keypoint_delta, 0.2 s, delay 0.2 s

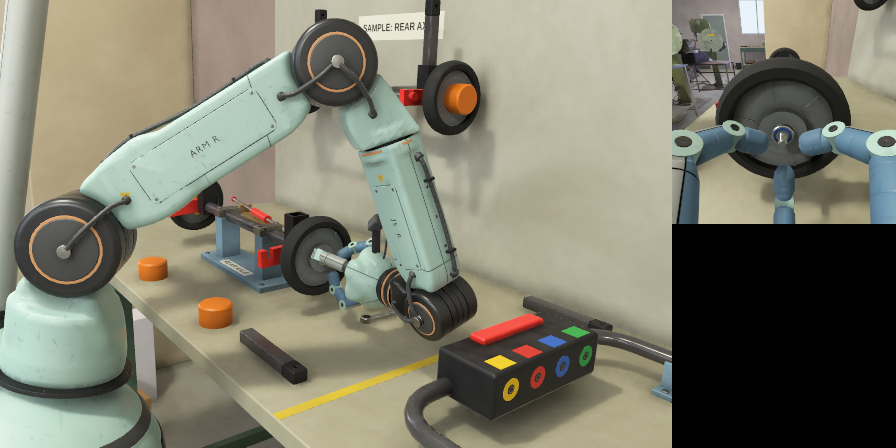R -1 323 982, -60 3 80, 70 50 51, 28, tips 0 -22 133, 19 11 132, -19 11 132. Base. Camera 422, 1 25 97, 100 -2 0

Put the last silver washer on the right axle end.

R505485493503530503499525494t500500499i501501500m500501500
